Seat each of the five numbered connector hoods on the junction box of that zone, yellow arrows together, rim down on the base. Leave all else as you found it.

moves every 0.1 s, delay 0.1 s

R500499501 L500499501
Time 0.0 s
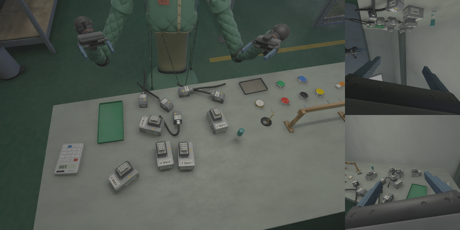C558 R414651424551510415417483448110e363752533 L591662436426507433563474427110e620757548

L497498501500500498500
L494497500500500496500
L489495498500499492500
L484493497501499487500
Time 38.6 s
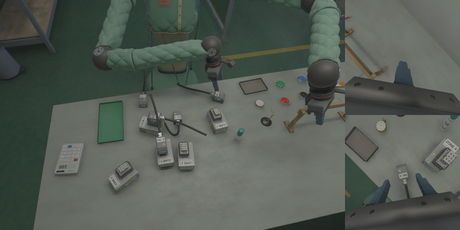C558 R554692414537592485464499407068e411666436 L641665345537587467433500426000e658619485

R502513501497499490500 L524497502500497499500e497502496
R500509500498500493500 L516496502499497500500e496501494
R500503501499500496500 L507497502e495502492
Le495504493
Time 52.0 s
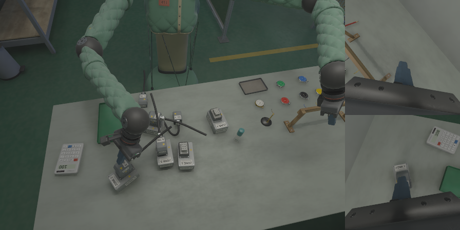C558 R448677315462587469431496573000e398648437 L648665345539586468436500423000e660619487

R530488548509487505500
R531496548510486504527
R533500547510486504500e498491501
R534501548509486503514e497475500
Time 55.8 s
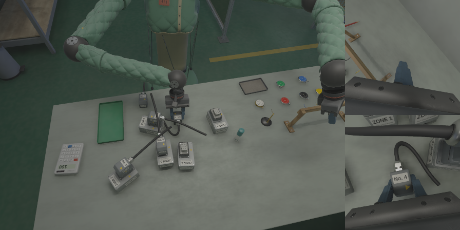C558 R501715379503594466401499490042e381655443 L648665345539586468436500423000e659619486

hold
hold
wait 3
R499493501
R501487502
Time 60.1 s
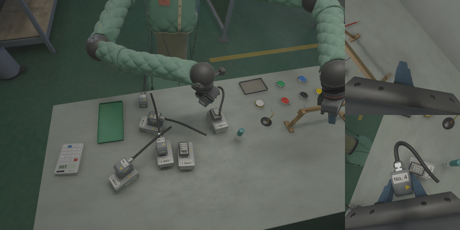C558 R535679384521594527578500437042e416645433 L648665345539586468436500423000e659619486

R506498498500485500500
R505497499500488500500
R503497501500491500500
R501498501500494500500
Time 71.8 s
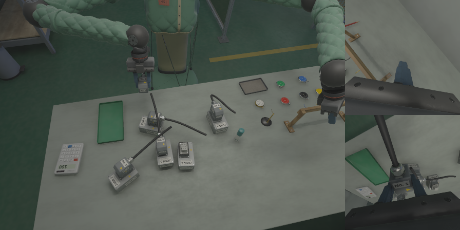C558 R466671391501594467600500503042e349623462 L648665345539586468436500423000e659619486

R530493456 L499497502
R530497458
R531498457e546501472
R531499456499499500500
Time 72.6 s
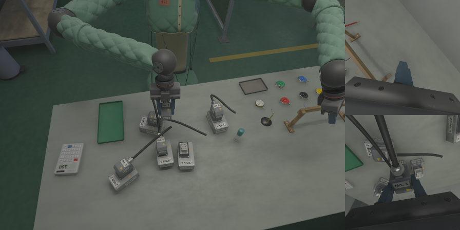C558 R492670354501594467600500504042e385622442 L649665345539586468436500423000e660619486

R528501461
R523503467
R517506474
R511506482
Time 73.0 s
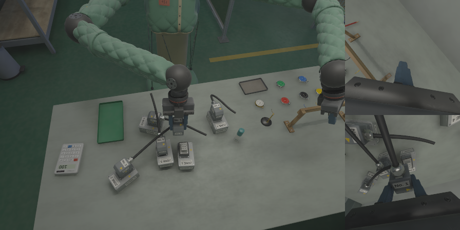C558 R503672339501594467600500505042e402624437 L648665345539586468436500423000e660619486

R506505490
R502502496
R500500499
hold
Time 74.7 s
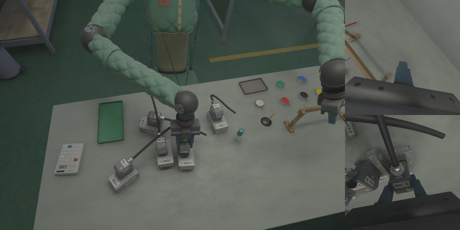C558 R508692331501594466600500505042e410635434 L649665345539586468436500423000e660619487

R499507501
R499507501
R499510501
R499512501
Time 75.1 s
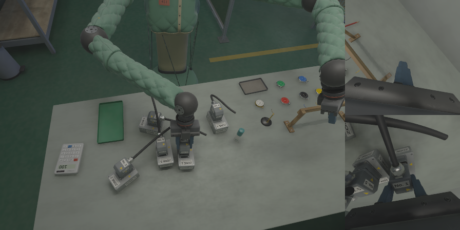C558 R508694332501594466600500505042e410636434 L648664345539586468436500423000e659619486

R499512501
R499515501
hold
hold
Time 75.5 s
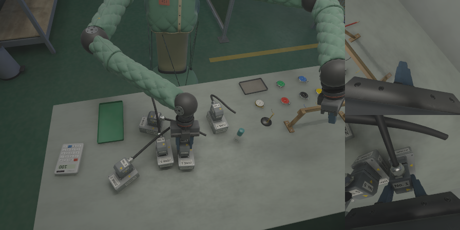C558 R508695332502594465600500505042e410637434 L648664345539586468436500423000e659619486

hold
hold
R499505501500500500516
R499500501
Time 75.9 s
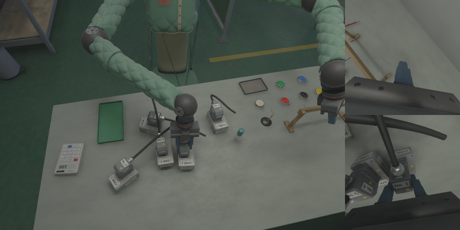C558 R508696332502594466600500505042e411637434 L648665345539586468436500423000e659619486

R499499501
hold
R499494503
hold
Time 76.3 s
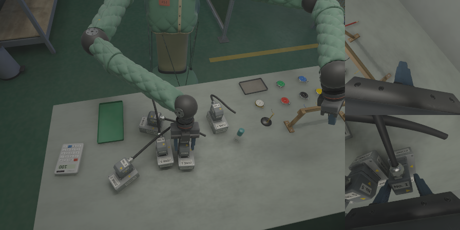C558 R508697331502594466600500505058e410637434 L648665345539586468436500423000e660619487

hold
hold
hold
R499499501
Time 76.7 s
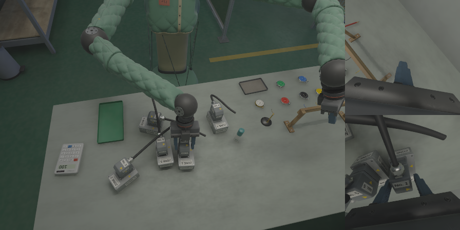C558 R508696331502594466600500505058e410637434 L648664345539586468436500423000e659619486

hold
R499497501 L499497502500500500540
R499491501 L499498501500500500540
R499482501 L499498501500500500540
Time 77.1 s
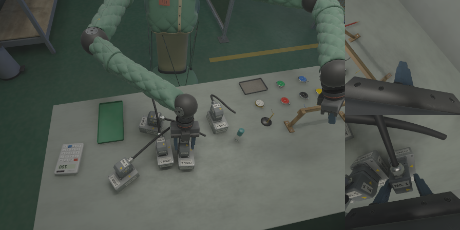C558 R508696331502594466600500505058e410636434 L648664345539586468436500423000e660619486

R499471501 L499498501500500500540
R499461502500500500522 L499498502500500500540
R499451502 L499498502500500500534
R498448505
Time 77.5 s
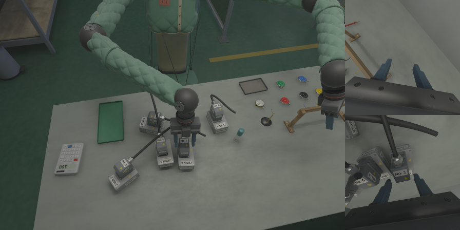C558 R508683332502594466600500505073e410629434 L648665345539586468436500423077e660619487

R495449513
R492455523
R489461530
R488468535 L498497501
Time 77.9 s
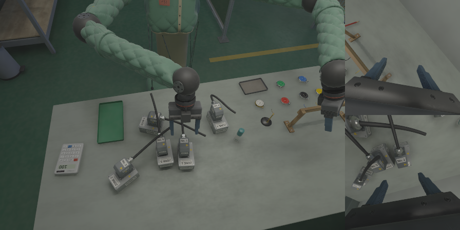C558 R506663338502594466600500505080e403619437 L648665345539587468436500423080e660619486

R489478533
R491485528
R494490521
R495493514
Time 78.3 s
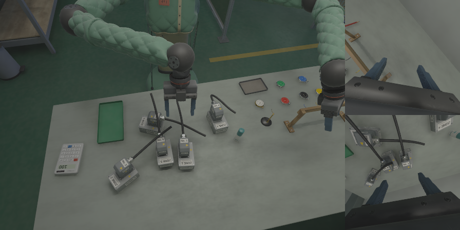C558 R502655350502594466600500505080e395615440 L648664345539586468436500423080e659619486

R497496508
R498497504
hold
hold
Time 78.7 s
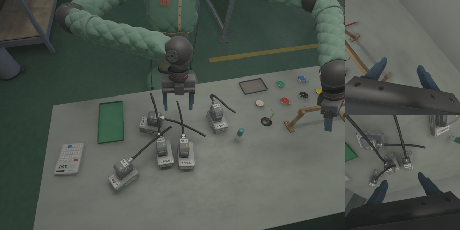C558 R501654353501594466600500505080e393614440 L648665345539587468436500423080e659619486

hold
hold
L500498502
hold
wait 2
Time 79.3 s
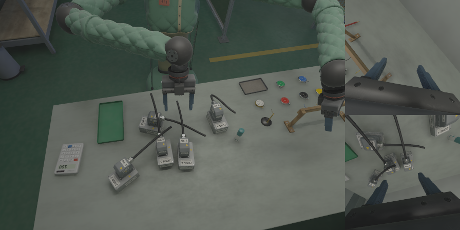C558 R501654353501594466600500505080e393614440 L649665345539586468436500423080e660619486

hold
hold
hold
hold
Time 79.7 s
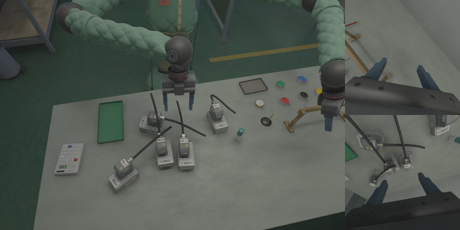C558 R501654353501594466600500505080e393614440 L648665345539586468436500423080e660619486

hold
hold
hold
hold
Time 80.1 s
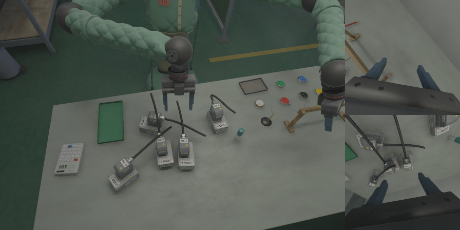C558 R501654353501594466600500505080e394614440 L649665345539586468436500423080e660619486

done
